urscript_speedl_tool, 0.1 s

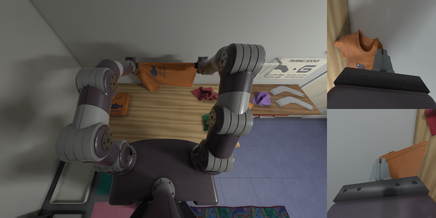R 250 499 652, 7 52 85, 4 85 -52, 4. L -196 505 649, -1 53 85, 0 -85 53, 3. Base. Head 0 60. Camera 1650, 1 87 50, 100 -1 0

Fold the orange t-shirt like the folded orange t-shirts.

speedl(in_tool([-0.001, 0.110, -0.070, -0.13, -0.01, -0.01]), a=5) # right
rq_move(255) # right
speedl(in_tool([0.001, -0.104, -0.078, 0.18, -0.03, -0.04]), a=5) # left
rq_move(255) # left
set_base([0.000, 0.000, 0.00])
set_head([0.00, 0.00])
